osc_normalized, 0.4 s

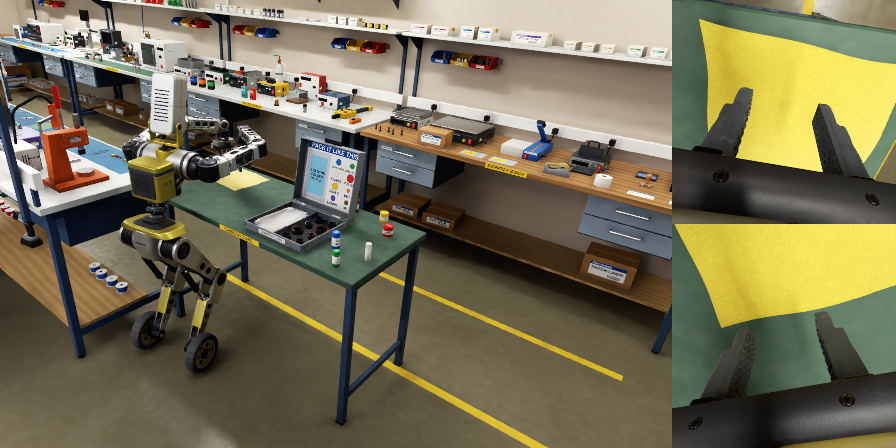R 529 -61 102, 0 0 -100, 95 -30 0, 51. L 584 120 101, -1 0 -100, 95 -30 -1, 52. Base. Camera -1517 -1559 1019, 82 37 -44, 44 -90 5

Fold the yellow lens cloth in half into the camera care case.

[0.178, -0.026, -0.264, -0.001, 0.001, 0.032, 0.07, 0.153, -0.020, -0.264, 0.000, 0.010, 0.037, 0.06, 0.000, 0.000, 0.000]
